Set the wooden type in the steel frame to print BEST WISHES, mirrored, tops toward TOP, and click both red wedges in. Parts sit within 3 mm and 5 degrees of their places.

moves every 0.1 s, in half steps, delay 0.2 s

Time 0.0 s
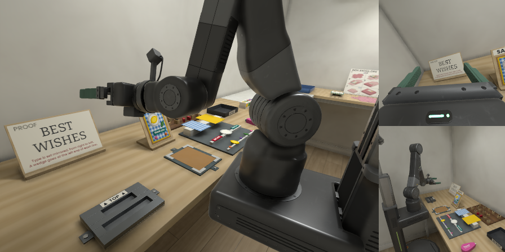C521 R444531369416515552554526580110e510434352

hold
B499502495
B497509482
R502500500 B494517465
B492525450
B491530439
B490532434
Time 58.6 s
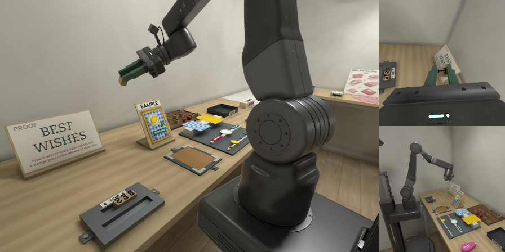C521 R443524403418546465447463576024e525432366

R514544376495490497500
R515550379497490495500
R515554381496486491500
R518560383493484489500
R517572389492484485500
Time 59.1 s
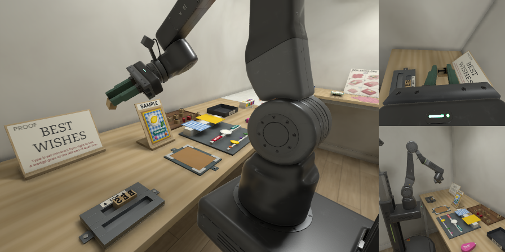C521 R446535369423547457439467572024e526429355

R517584397492484481500
R516596412493486479500
R515608431492488475500
R511612452492492475500
R506608472493496477500
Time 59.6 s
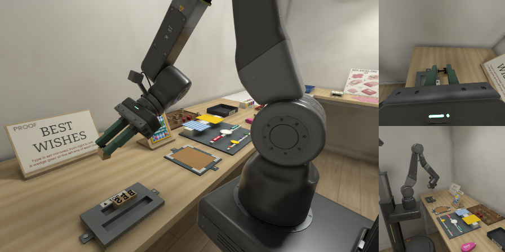C521 R450558342438554444426482565024e511434358

R503590487495498481500
R503570497497500486500
R504546499498500492500
R502528500
R502514500
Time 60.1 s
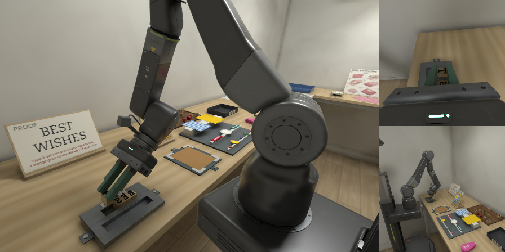C521 R451583336450561439422500563024e485451368

hold
hold
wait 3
R504498501
hold
hold
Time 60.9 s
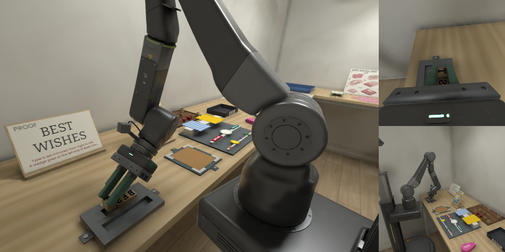C521 R451585336450561439422500563024e481455370

R502500500
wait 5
R502500500
R504504501
R504508501
R502508501
R500508500
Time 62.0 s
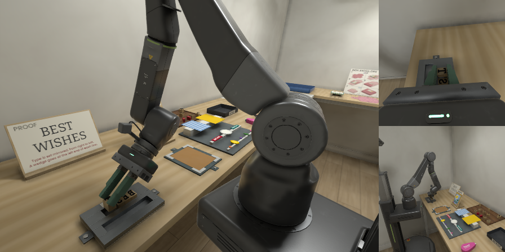C521 R452586337450561439422500563024e481455371

R502510500
R502512500
R502510501
R503506503
R505504503
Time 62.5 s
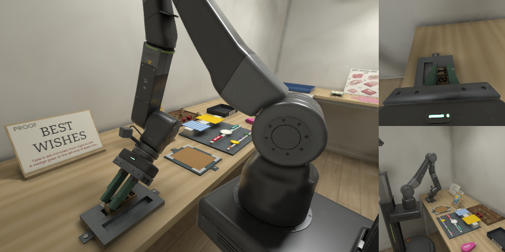C521 R452589337450561439422500563024e479458373

R505504503
hold
hold
R502498500500500500500
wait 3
R502500500500500500510
